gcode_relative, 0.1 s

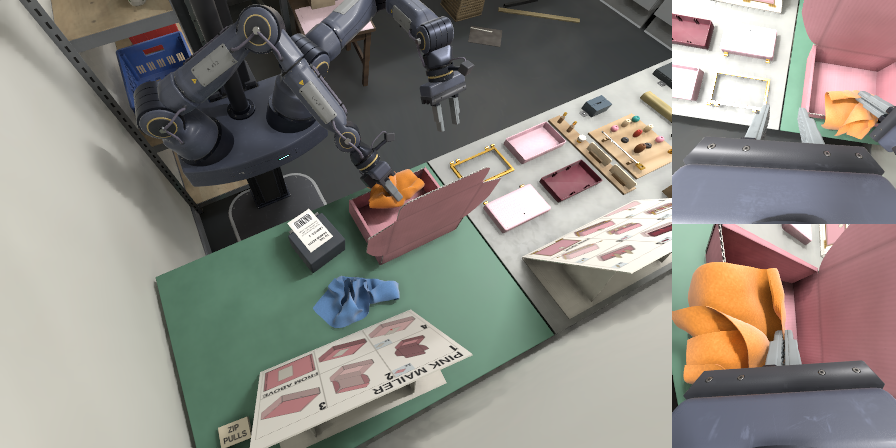R 455 301 914, 65 39 -65, 70 0 71, 2. L 367 496 1026, 57 4 -82, 8 -100 0, 40. Base. Camera 855 -50 1754, -42 17 -89, 42 91 -3

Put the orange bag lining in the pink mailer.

T1 G91 G1 X2.8 Y0.2 Z2.6 A0.0 B0.3 C0.0 S0.0
